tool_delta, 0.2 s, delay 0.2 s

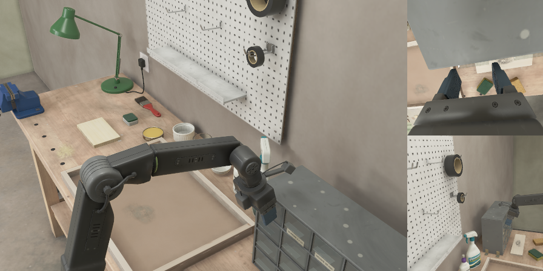R 141 776 856, 26 95 17, 55 0 -83, 63. Camera 1046, 0 54 84, 100 0 0

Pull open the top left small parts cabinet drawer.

R507500511500500500498
